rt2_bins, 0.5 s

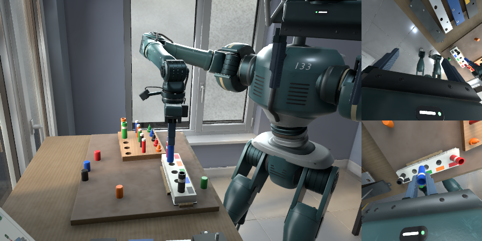R 406 -183 171, 0 -1 -100, -66 -75 0, 20. L 508 225 423, 0 0 -100, 0 -100 0, 110. Base. Camera 950 371 509, -68 -65 -34, -70 71 4

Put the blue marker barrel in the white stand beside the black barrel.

0 132 158 110 129 127 130 223 128 128 128 128 128 128 0 128 128 128
